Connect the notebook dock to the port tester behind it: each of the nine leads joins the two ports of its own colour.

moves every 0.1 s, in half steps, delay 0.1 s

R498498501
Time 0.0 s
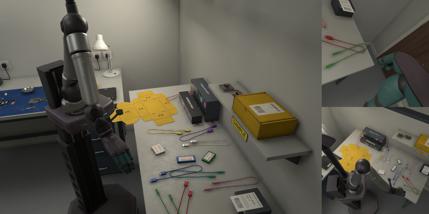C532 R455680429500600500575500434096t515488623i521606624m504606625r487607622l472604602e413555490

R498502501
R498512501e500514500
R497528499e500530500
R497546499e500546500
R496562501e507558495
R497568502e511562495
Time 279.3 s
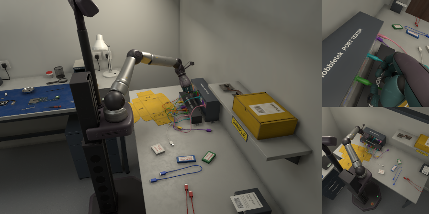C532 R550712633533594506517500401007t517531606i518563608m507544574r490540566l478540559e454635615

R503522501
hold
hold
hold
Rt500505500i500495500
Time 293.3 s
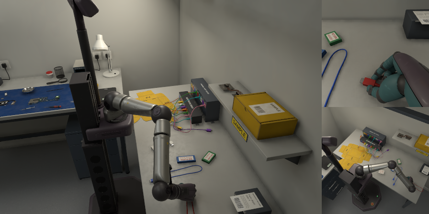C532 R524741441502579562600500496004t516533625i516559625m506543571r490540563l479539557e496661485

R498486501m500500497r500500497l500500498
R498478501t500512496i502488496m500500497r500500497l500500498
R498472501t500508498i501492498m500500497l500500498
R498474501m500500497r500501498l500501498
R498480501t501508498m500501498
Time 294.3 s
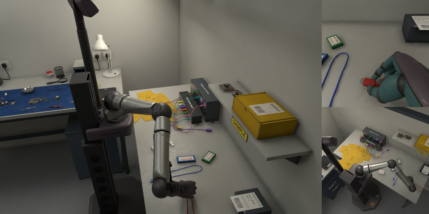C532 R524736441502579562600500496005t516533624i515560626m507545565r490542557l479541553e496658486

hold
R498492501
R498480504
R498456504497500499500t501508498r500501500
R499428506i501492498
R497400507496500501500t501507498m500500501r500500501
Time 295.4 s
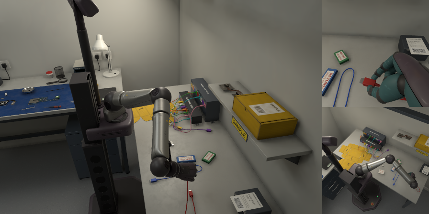C532 R524708443503582558600500495005t516533624i515560626m507545565r490542558l479541553e496641493

R493348522494502502500t500508498i501492497e460394544
R493348529494502502500t501508498
R494350533493504500500i501493498
R493350536494504499500t501509498i501492498e458414558
R492350537494504499500t500508498e446414556
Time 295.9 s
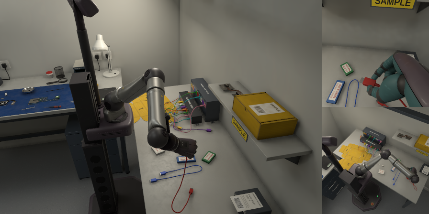C532 R523679447503584554600500493005t516532625i516560625m507545566r490542558l479541553e489621502

R492350537496504501500t500507498i501493498e444420553
R492350537496504501500
R492350537494506502500l500500501
R492350537t501507498
R492350537493506500500
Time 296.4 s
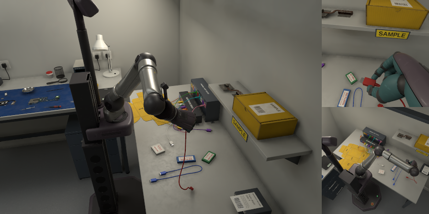C532 R523650454505586551599500490005t516533625i515560626m507545566r490542558l478541553e479605513

R493356536e447456532
R494368533494504499500e448462523
R492392527e457472515
R494418519497502499500
R495448513498502501500
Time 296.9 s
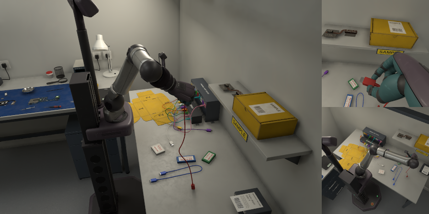C532 R522624460506588547599500487005t516533625i515560626m507545566r490542558l478541553e470597519

R498472508
R498488504
hold
hold
hold
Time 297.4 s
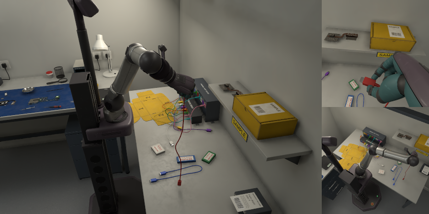C532 R521620461506588547599501486005t516533625i515560626m507545566r490542558l478541553e468596520

hold
hold
hold
hold
hold
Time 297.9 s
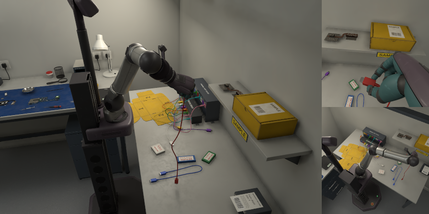C532 R521620461506588547599501486005t516533625i515560626m507545566r490542558l478541553e468596520

hold
hold
hold
hold
hold
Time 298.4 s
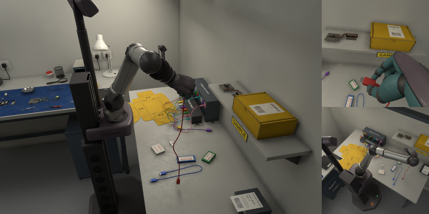C532 R521620461506588547599501486005t516533625i515560626m507545566r490542558l478541553e468596520

hold
hold
hold
hold
hold
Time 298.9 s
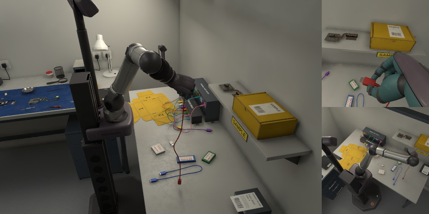C532 R521620461506588547599501486005t516533625i515560626m507545566r490542558l478541553e468596520

hold
hold
hold
hold
hold
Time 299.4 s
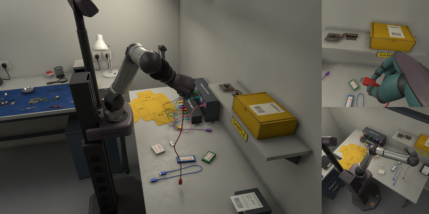C532 R521620461506588547599501486005t516533625i515560626m507545566r490542558l478541553e468596520

hold
hold
hold
hold
hold
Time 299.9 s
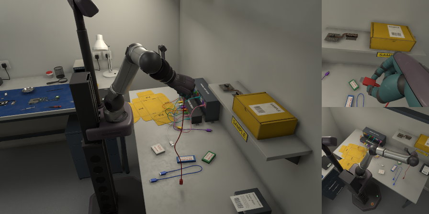C532 R521620461506588547599501486005t516533625i515560626m507545566r490542558l478541553e468596520

hold
hold
hold
hold
hold
